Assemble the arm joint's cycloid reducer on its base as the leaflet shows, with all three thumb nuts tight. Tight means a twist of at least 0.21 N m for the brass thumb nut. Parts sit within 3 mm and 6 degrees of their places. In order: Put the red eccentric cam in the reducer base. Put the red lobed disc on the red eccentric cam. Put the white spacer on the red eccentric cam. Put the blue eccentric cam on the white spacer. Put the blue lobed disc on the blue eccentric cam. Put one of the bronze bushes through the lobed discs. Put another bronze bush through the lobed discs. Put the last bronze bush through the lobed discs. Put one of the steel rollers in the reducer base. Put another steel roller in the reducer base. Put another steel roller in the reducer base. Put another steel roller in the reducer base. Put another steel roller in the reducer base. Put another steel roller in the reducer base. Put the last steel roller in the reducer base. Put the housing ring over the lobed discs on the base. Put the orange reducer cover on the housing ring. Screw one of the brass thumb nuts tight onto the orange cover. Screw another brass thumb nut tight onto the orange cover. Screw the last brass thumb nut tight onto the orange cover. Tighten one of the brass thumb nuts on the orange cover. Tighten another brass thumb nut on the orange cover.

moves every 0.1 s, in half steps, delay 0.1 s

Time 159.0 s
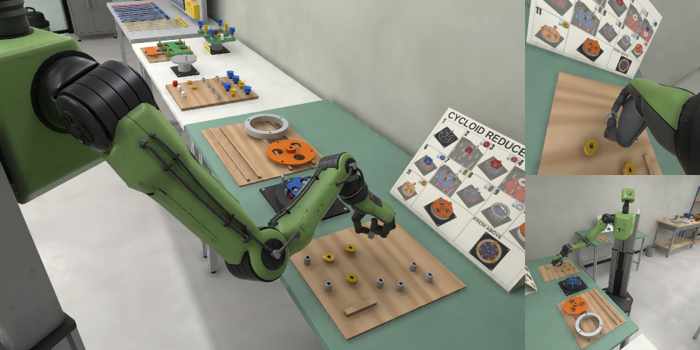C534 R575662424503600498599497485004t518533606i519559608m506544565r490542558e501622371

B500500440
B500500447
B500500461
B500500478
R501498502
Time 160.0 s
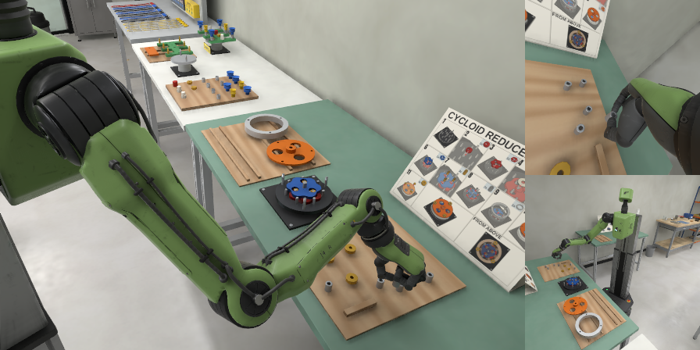C534 R578662394502600498595497468004t518533606i519559608m506544565r490542558e497622355

R490476535499490502500
R481472567499480504500
R474478592502470506500
R469484604502464508500
R469488610502462508500
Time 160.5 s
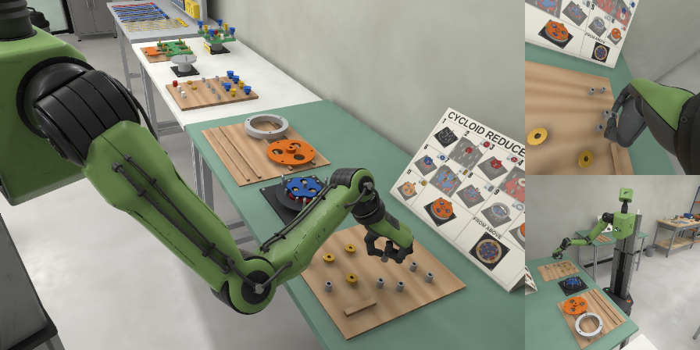C534 R573656413498600499599502490004t518533606i519559608m506544565r490542558e496624366

R468492612502462508500
R468494612504462507500
R466498613504460505500
R466500613504460505500
R466500613503460503500
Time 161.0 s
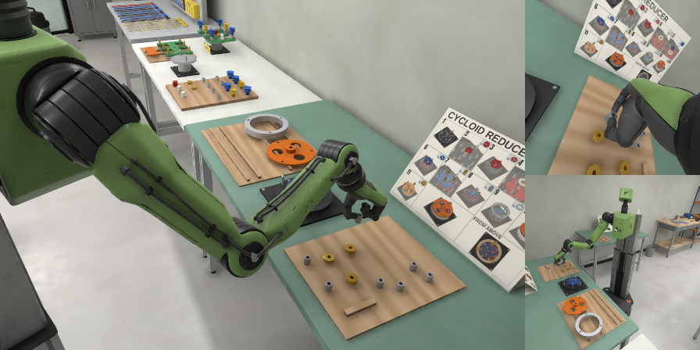C534 R564655444492600499596508527004t518533606i519559608m506544565r490542558e493625388

R466502613503460503500
R466504613502462501500
R465506611502462499500
R465510611501462498500
R465512611503462495500
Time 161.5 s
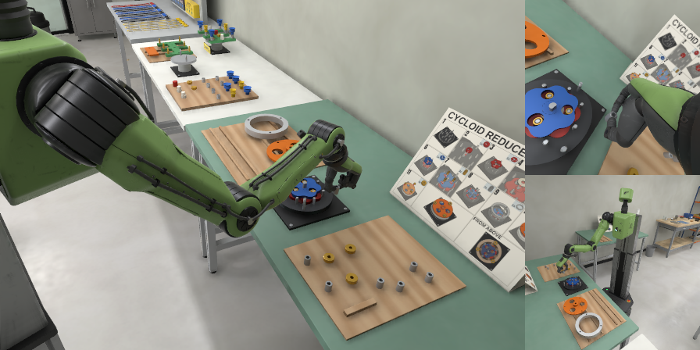C534 R555656475492600497579508560004t518533606i519559608m506544565r490542558e489619409

R467514602504466493500
R471520589506472492500
R478524563506480492500
R486524538505488494500
R494514514
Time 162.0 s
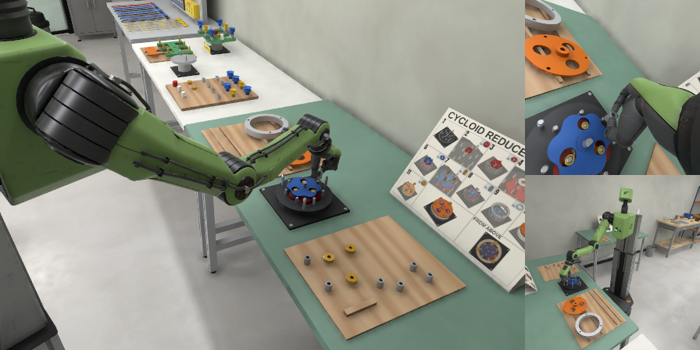C534 R549662495499600499563501578003t518533606i519559608m506544565r490542558e487612421

hold
hold
R498500501
hold
hold
hold
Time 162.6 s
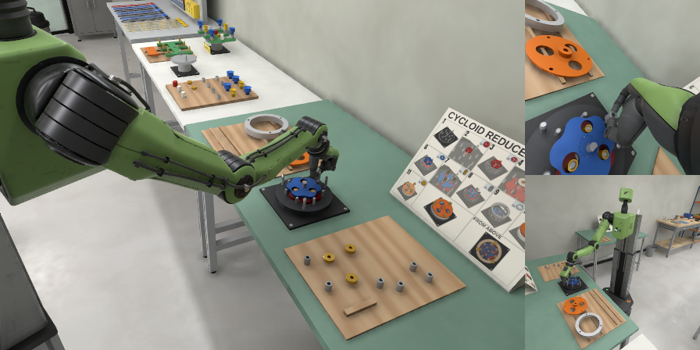C534 R548662496500600500563500578003t518533606i519559608m506544565r490542558e487612421

hold
hold
R502500499
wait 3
R501504496
R502508493500502500500
R503510495
R502510499
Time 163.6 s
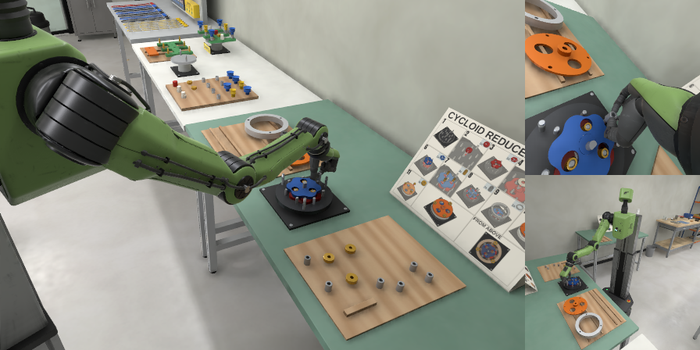C534 R549664495500600500564501577003t518533606i519559608m506544565r490542558e487613420

R500512500
R500510500
hold
R500502500
hold
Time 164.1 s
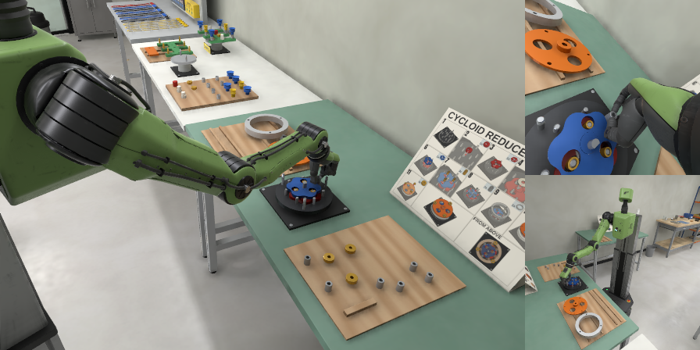C534 R549666495500600500564501577003t518533606i519559608m506544565r490542558e487613420

hold
hold
R500502500
R500506500t500502499i500496498m500500499
R500506500t500501500i500499500
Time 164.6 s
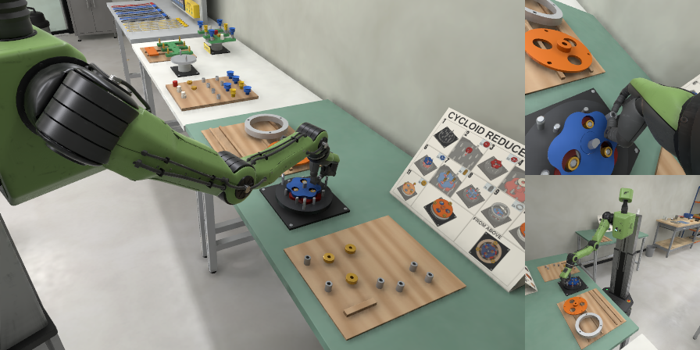C534 R549667495500600500564501577003t518533606i519559608m506544565r490542558e487613420

Rt500499500i500501500m500500501
Rt500497500i500502500m500500501
Rt500496499i500503499
Rt500495501i500504500
Rt500498500i500504500m500500502r500499502
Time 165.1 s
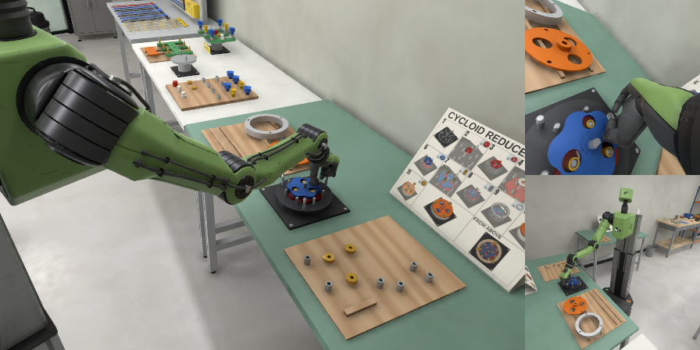C534 R549667495500600500564500577010t518528606i518562608m506544566r490542558e487613420

Rt500501500m500499505r500499505
R500496500t500501499i499501499m500500506r500499506
R500480500t500501500m500500505r500499505
R500462500t499498500i499503500m500500504r500500503
R498454501m500500502r500500502
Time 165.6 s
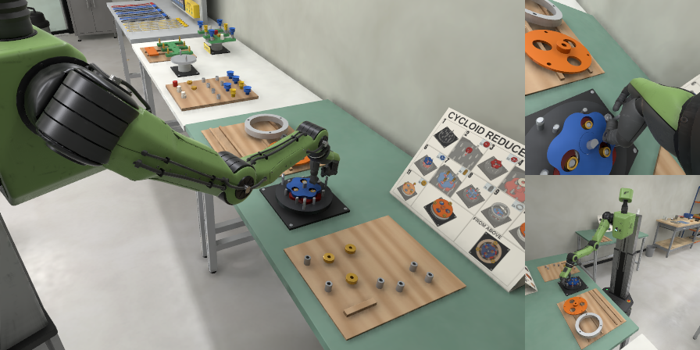C534 R549663495500600500564500577011t518528606i517565608m506544573r490540565e487613420

R498458501498498501500
R500476500t500499500m500500501
R501492502
hold
hold
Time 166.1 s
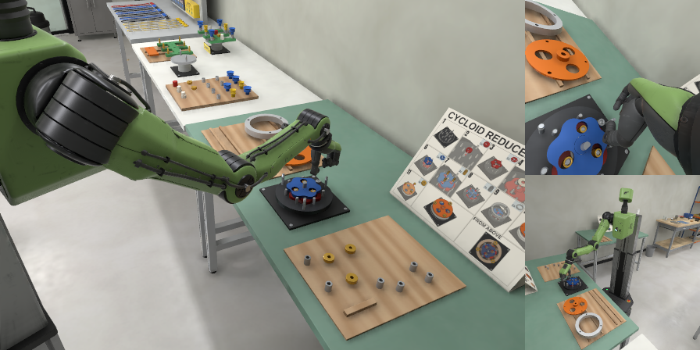C534 R549657495499600499563501578014t517527606i517568608m506543574r490540566e487612421

hold
B500500504
B500500517
B500500530
R499500502 B500500533
B500500523
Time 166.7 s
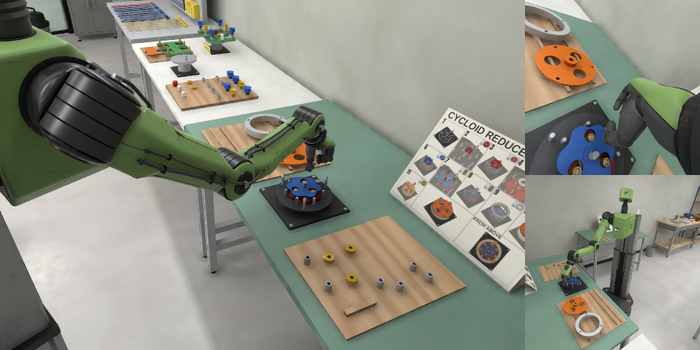C534 R542657504499600499558501581014t517526606i517568608m506543574r490540566e485612427

hold
hold
R501500496
hold
hold
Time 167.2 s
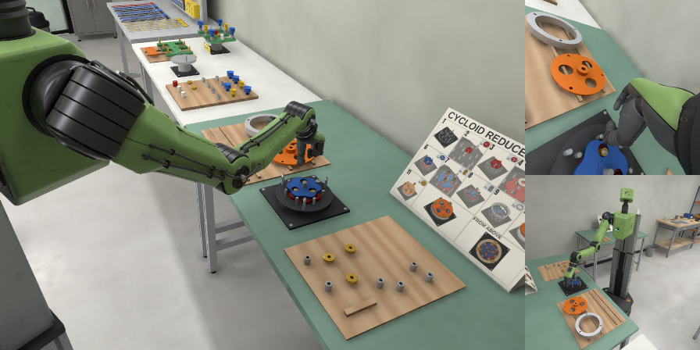C534 R539657507499600499556501583014t517526606i517568608m506543574r490540566e484612428

hold
hold
R502494479499506502500
R503490455500514506500
R504494425500524508500
